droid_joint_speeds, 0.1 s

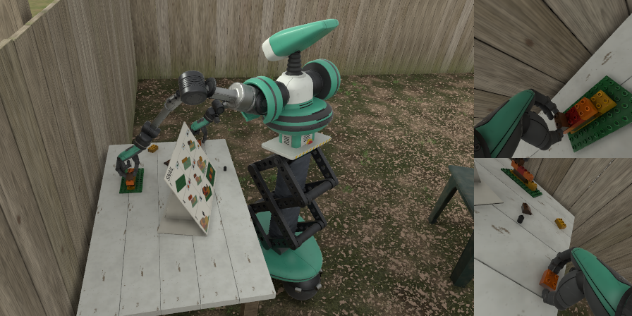R joints 64 0 -82 74 45 -51 18, 463 207 20, 0 0 -100, 52 85 1, 37, tips 15 20 124, 23 72 126, 6 72 125, -10 40 66, -21 39 60. L joints -10 117 -32 98 57 -43 95, 346 665 79, -22 15 -96, -50 -87 -2, 25, tips 15 -24 124, 24 -64 126, 6 -63 125, -11 -43 55, -22 -42 51. Torso joints 231. Base. Camera -843 1176 1001, 60 -58 -55, -67 -74 5

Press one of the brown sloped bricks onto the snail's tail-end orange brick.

[0.00, -0.02, 0.00, -0.02, 0.00, 0.00, -0.01, 0.69, 0.000, 0.015, 0.000, 0.000, -0.027, 0.000, 0.000, -0.015, 0.000, 0.000, 0.000, 0.000, 0.000, 0.000, 0.000, -0.04, -0.06, 0.04, -0.05, -0.02, 0.00, -0.02, 0.90, 0.000, 0.000, 0.000, 0.000, 0.000, 0.000, 0.000, 0.000, 0.000, 0.000, 0.000, 0.000, 0.000, 0.000, 0.000, 0.000, 0.000, 0.000, 0.00]
